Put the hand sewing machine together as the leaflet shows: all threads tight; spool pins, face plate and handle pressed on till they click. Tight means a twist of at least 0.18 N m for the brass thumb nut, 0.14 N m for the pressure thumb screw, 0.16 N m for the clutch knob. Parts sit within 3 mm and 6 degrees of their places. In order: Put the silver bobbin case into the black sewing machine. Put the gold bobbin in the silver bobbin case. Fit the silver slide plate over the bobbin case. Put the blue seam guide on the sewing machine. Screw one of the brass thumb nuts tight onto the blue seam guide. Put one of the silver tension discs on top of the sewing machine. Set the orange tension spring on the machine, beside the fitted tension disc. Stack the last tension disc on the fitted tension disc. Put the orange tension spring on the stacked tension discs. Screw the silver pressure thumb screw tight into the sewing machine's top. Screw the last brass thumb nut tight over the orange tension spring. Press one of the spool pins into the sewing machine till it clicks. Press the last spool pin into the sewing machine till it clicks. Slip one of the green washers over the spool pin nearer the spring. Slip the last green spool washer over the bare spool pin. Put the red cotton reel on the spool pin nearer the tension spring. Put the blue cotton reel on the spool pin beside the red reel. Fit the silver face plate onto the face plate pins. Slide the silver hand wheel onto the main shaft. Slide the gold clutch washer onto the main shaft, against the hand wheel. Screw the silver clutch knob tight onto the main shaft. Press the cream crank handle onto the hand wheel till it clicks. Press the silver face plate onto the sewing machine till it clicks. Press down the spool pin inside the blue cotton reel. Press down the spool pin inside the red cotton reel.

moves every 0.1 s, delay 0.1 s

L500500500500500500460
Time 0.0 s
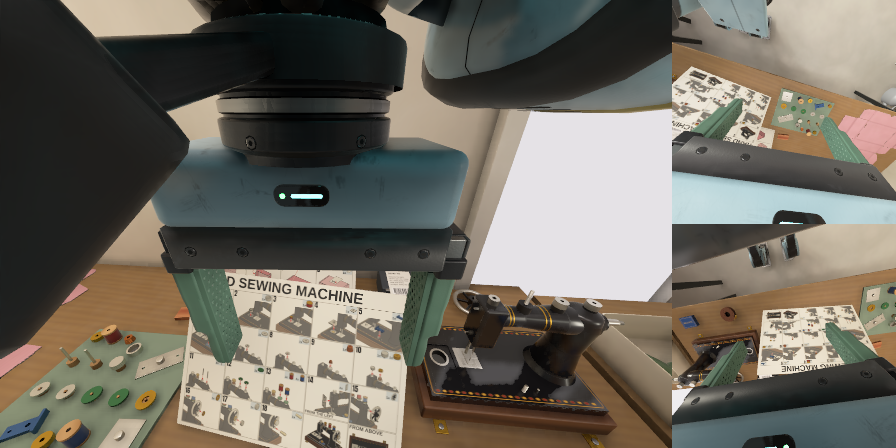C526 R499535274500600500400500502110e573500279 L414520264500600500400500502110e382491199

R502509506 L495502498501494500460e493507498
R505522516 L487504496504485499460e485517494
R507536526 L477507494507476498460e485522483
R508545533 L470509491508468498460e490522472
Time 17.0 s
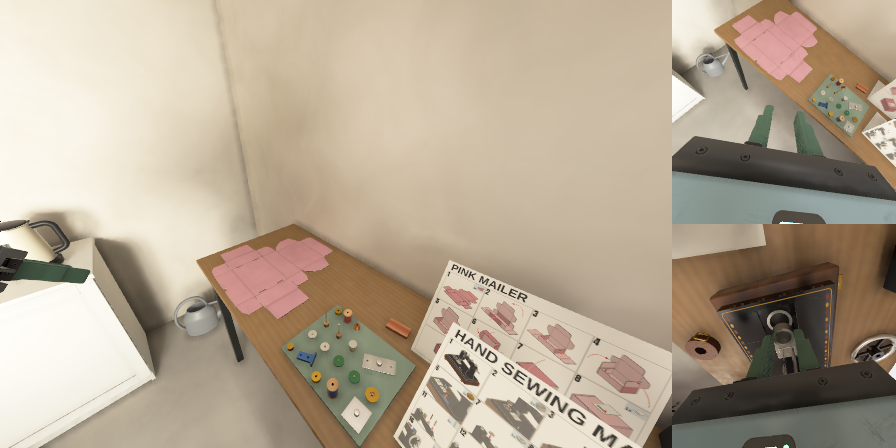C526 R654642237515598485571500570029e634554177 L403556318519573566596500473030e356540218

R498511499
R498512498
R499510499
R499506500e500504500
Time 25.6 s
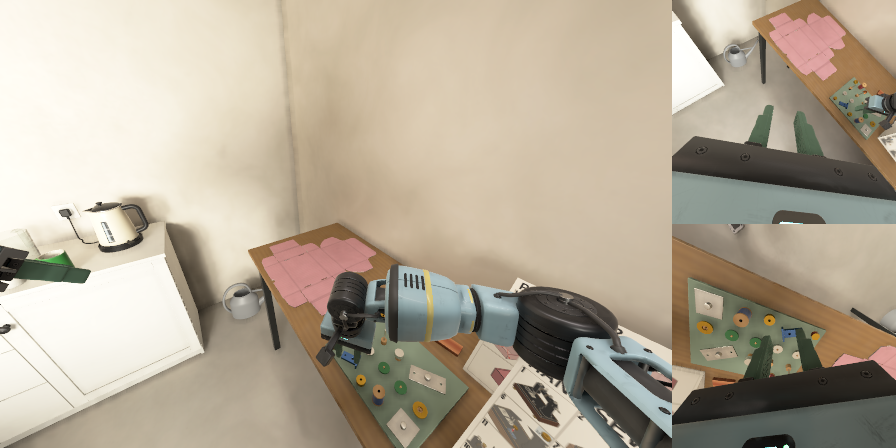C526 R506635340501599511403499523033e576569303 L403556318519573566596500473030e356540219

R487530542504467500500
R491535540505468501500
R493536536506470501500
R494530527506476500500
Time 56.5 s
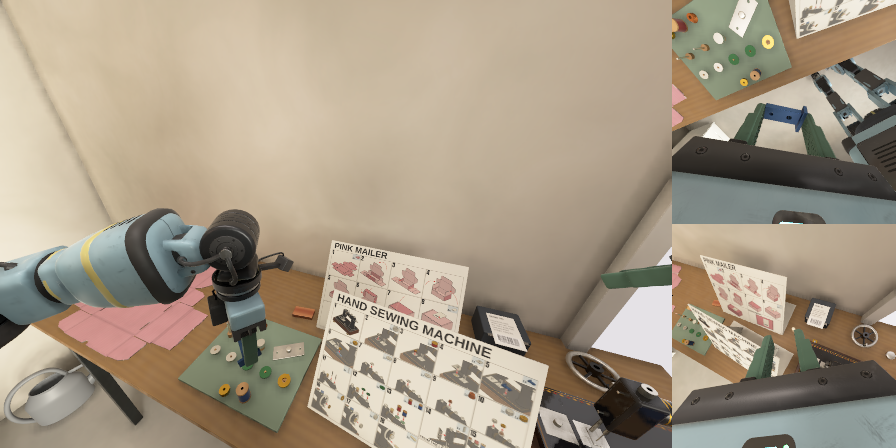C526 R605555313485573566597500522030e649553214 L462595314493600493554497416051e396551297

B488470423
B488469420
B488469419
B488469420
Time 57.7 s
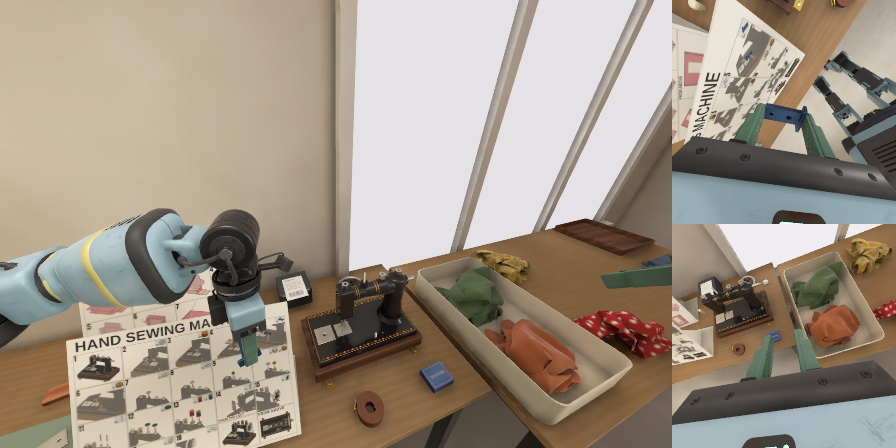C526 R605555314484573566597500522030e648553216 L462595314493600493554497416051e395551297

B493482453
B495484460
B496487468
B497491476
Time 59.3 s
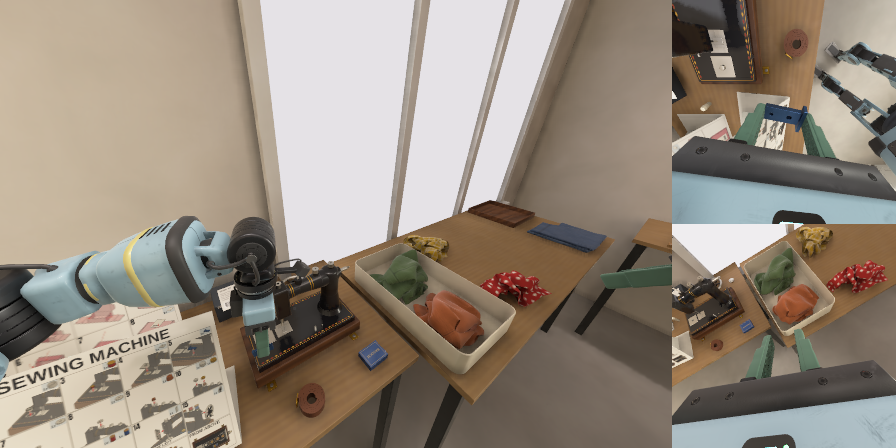C526 R605555314485573566597500522030e648553219 L468605327492600497521499402051e400556299

L523536539504535500500
L524537538504535501500
L524537538503535502500
L524537538503536503500
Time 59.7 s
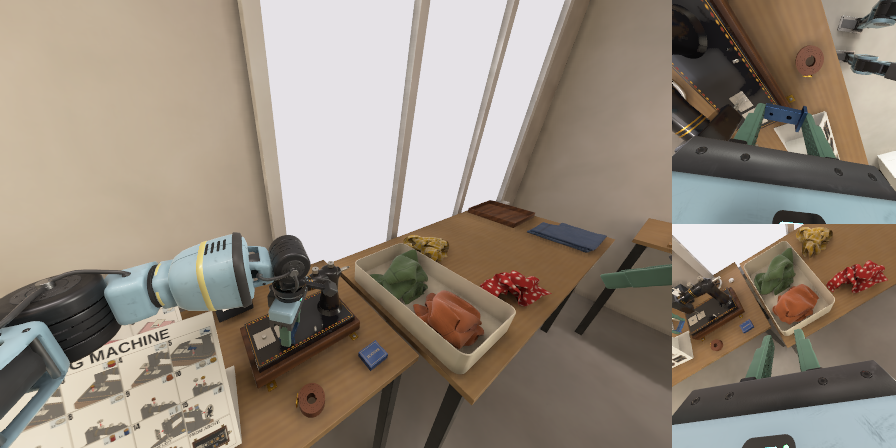C526 R605555314485573566598500522030e648553220 L478622344491599505468502405051e415563305

L523536538503535503500
L520535539503534504500
L515531539503531504500
L508524532502525503500
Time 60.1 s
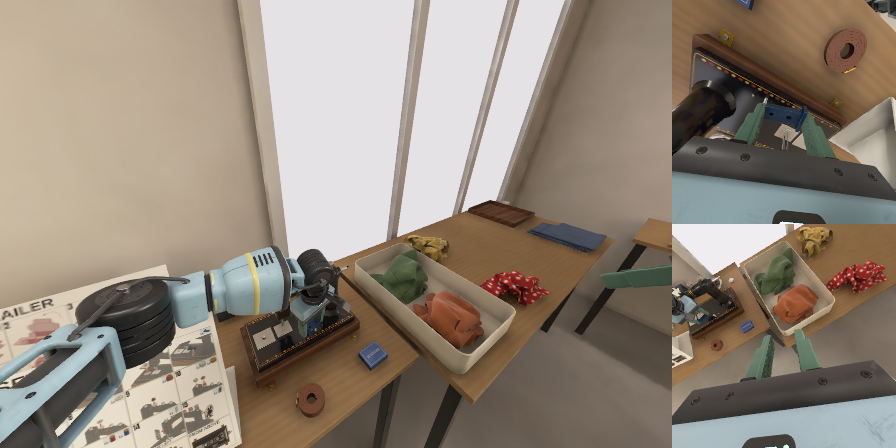C526 R605555314485573566598500522030e648553219 L486635359490599512429502429051e428567307

L502516523502517502500
L500508513502509501500
L500503505
L500500501500501500500
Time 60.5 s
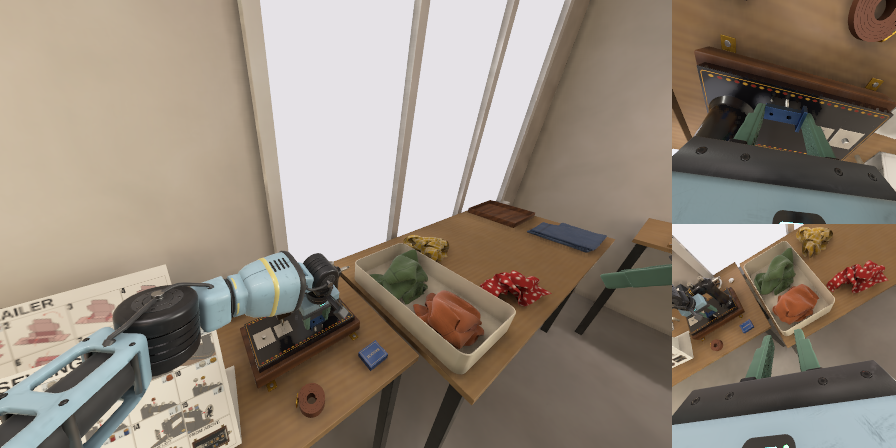C526 R605555314485573566597500522030e648553219 L488641367491598516416501446051e438571307

L500500500
hold
hold
L501503500500500501500
L502505500
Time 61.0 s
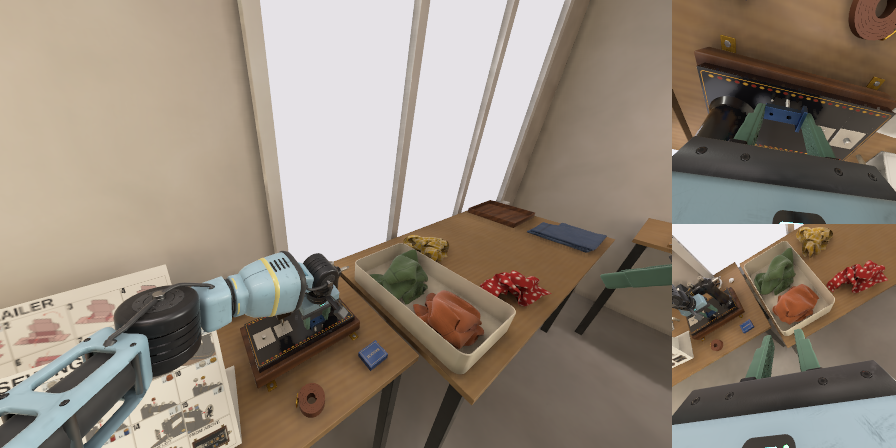C526 R605555314485573566597500522030e648553219 L488642367491598516415501447051e438571307

L502505500
L502502500
hold
hold
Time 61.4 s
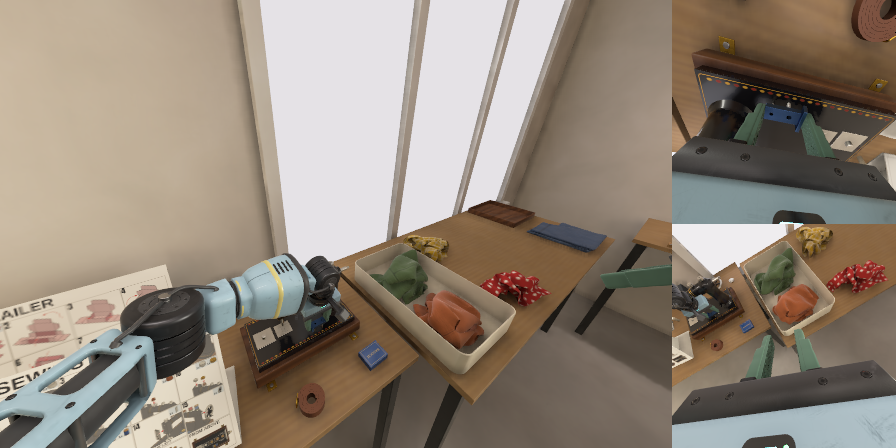C526 R605555314485573566597500522030e648553219 L489643367490598516415500447051e440572306

hold
L500502500500501500500
L500506500
L500512500
L500516500501500501500
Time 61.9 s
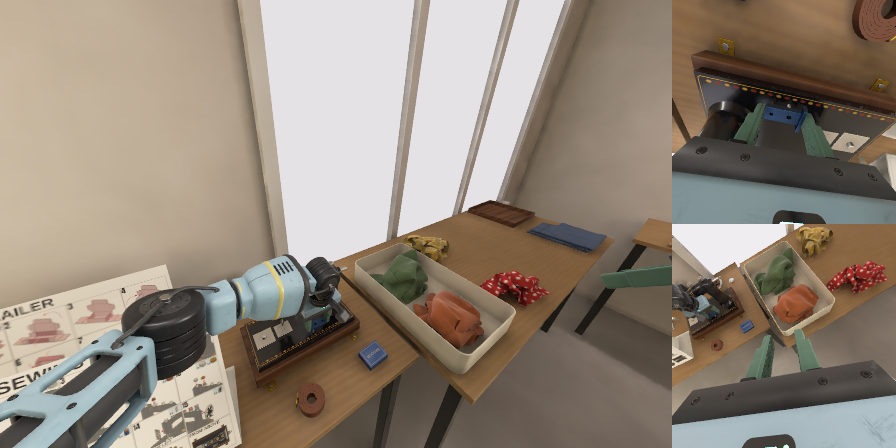C526 R605555314485573566597500522030e648553219 L489645367490598516415500448051e440573306

L500512499
L500504499
hold
hold
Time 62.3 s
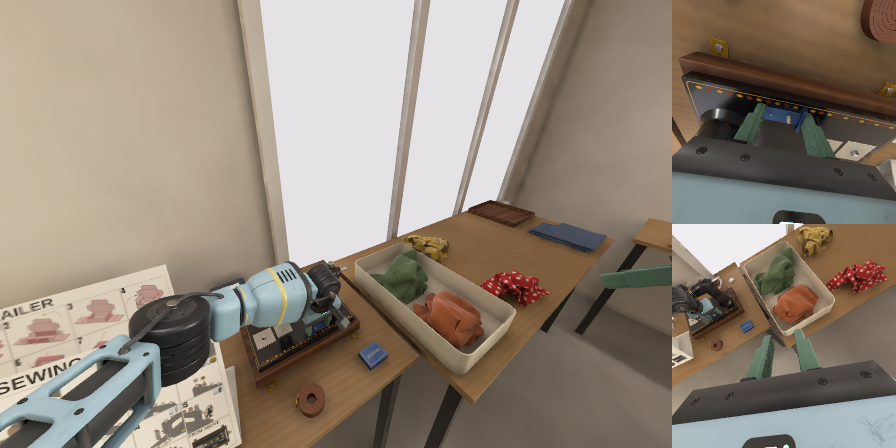C526 R605555314485573566597500522030e648553219 L489649367489598517415500448051e441575306

L500500499500500500510
L500500499499500500506
hold
hold
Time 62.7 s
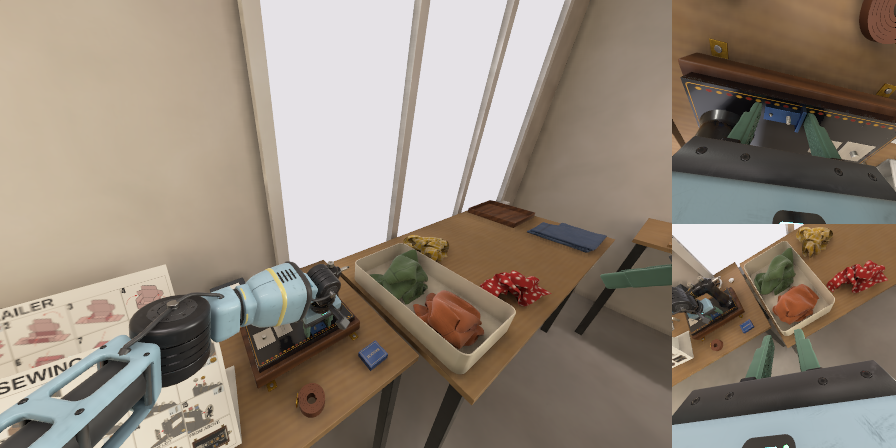C526 R605555314485573566597500522030e648553220 L489649367489598516415499448057e441575306

L500498501
L500489501
L500480498
L497476487500498499500
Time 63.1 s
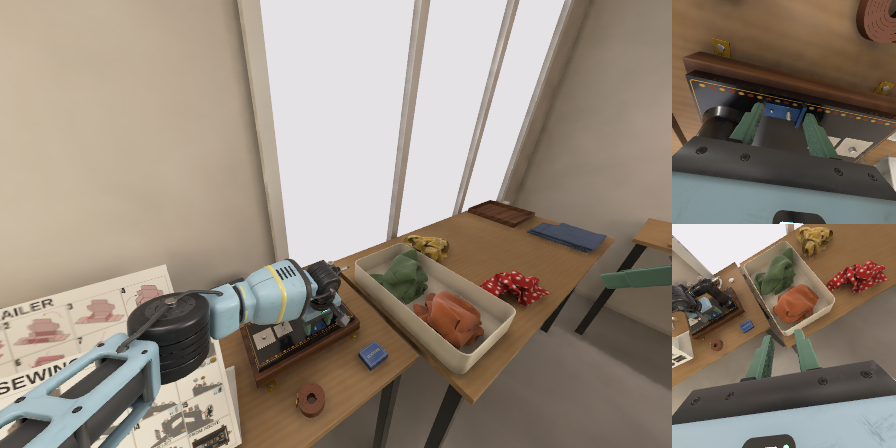C526 R605555314485573566597500522030e648553219 L489646367489598516415499448057e441574306

L492476474500495499482
L486475463499493499500
L482474455498492499500
L478474452498491499500
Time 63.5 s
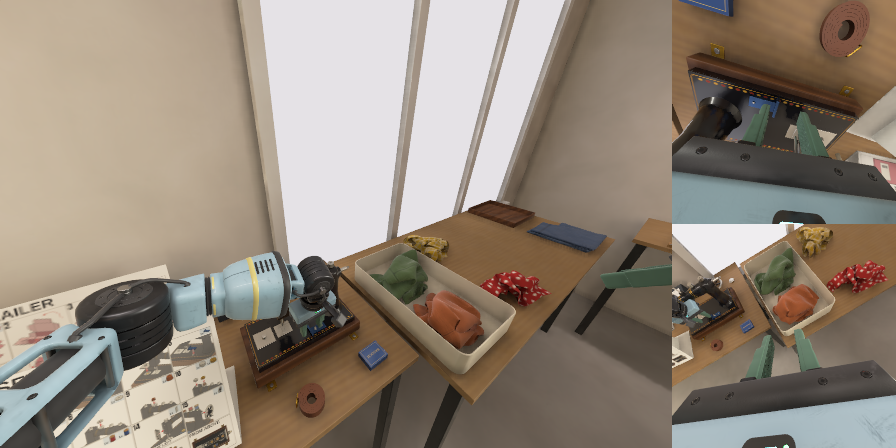C526 R605555314485573566597500522030e648553219 L483633352489598515420500440039e422566306

L474474450498490499500
L469475451497489499500
L466477453497489499500
L463479455497488499500
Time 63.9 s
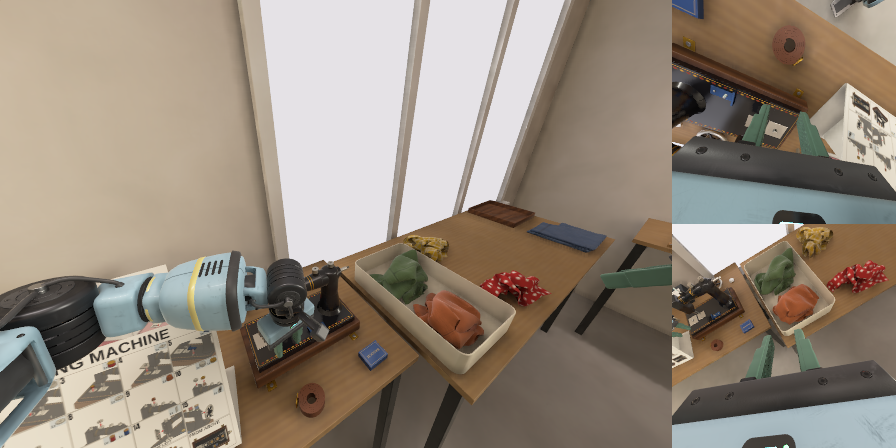C526 R605555314485573566597500522030e648553219 L470623331489599511430500428039e402561300

L460481456497486499500e457488476
L457484458497485500500
L454486459496484500500
L452489461496483500500
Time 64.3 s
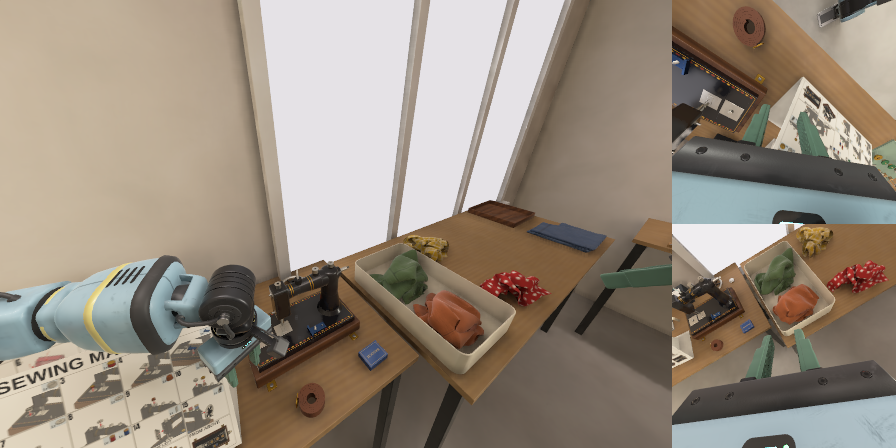C526 R605555314484573566597500522030e647553219 L451615312489599505448498415039e383557288

L451492462497483500500
L450495463497482501500
L449497463496481501500
L448500464496480501500
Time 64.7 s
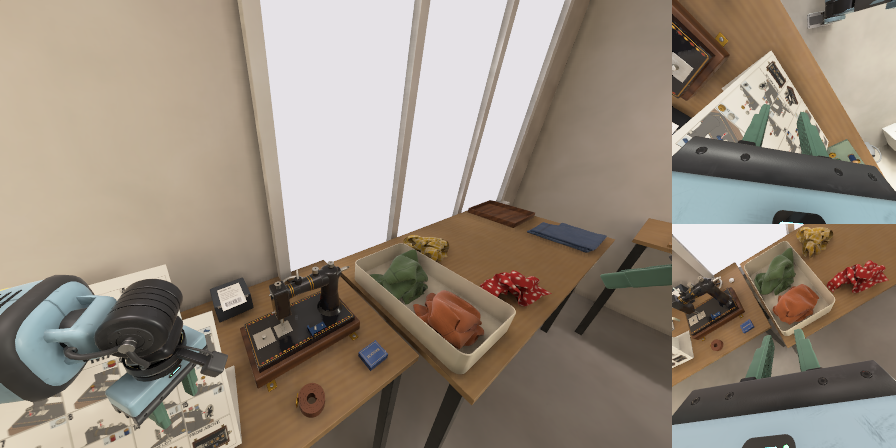C526 R605555314485573566597500522030e648553219 L432612298488599499469495405039e369556272

L448502465497480502500
L448503466497480503500
L448505466497480503500
L448507466498479504500
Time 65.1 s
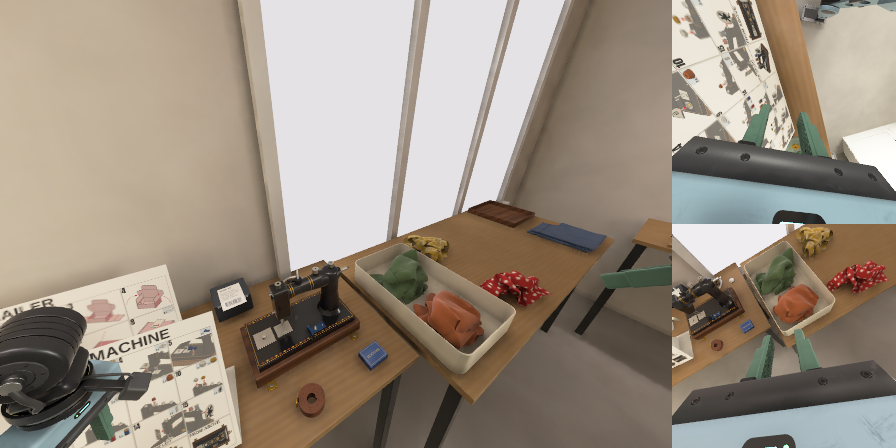C526 R605555314485573566597500522030e648553219 L406614281487599489504490401039e355554235

L449509467498480504500e499494437
L449510467498481504500e504496439
L449512467498481505500e508495446
L449514466498481505500e511493452
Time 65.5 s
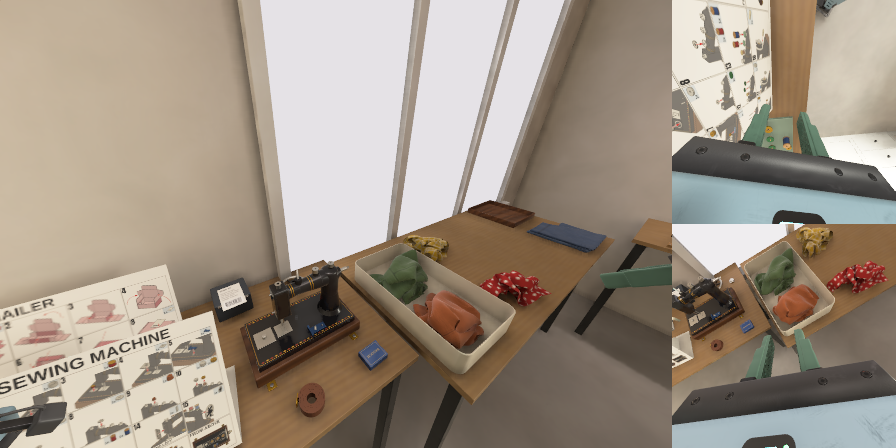C526 R605555314485573566597500522030e648553220 L383619266486597482534488407039e356551208

L450514467499482505500e513493458
L450515467499483505500e513493464
L451516467499484505500e512494471
L451517467499485505500e510495477
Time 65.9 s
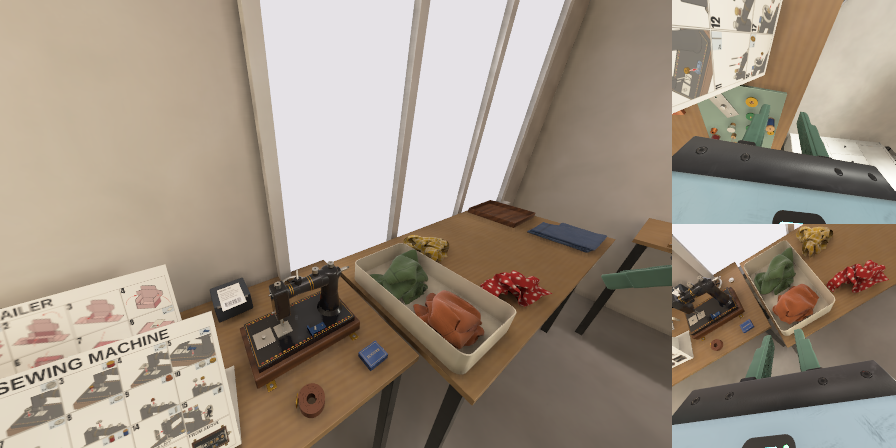C526 R605555313485573566597500522030e648553219 L361625252485596477558490419039e362548191

L451520466499486505500e508497483
L452521467499487505500e506499489
L453522468499487505500e504501493
L454524468500488505500e502504496
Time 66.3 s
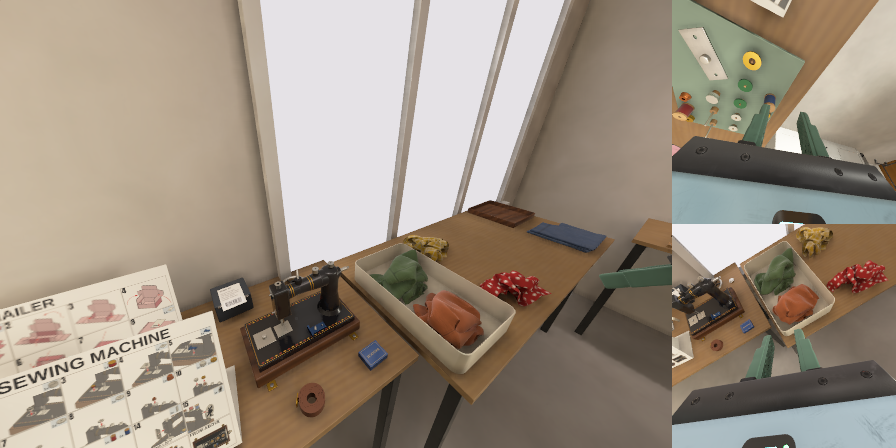C526 R605555314485573566597500522030e648553220 L339635237484594471575493434039e365548186

L456526469500489505500e500506499
L459529470500490505500e497509505
L462531472500491504500e495511509
L472528480500493503500e494512511
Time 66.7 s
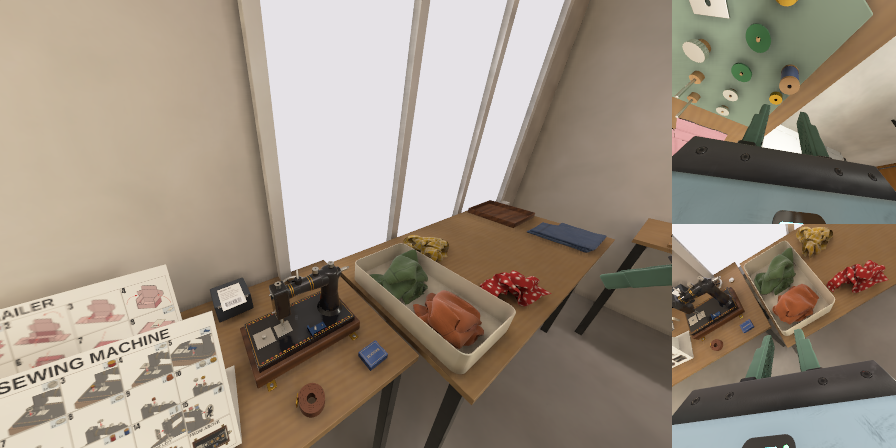C526 R605555314485573566597500522030e648553220 L321648224483593469585498447039e364551187

L483524489500495503500e494510512
L493514496500497502500e497506507
hold
hold
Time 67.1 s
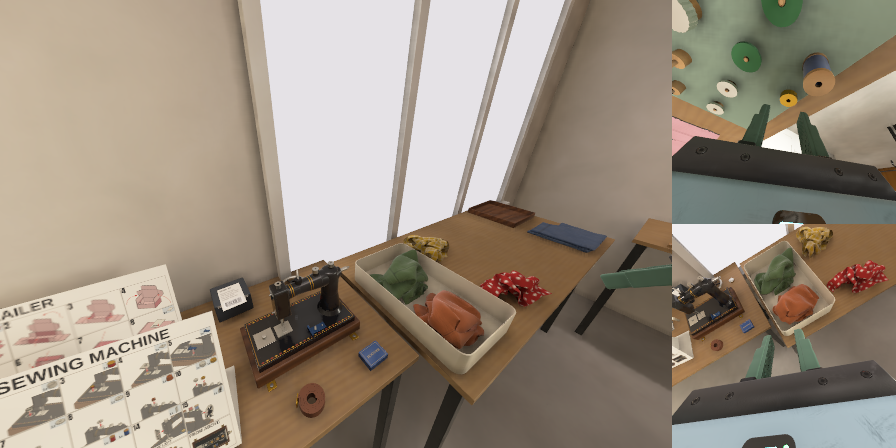C526 R605555313485573566597500522030e648553219 L316654220482593467587500451039e362554190

hold
hold
L502507500
L503513499
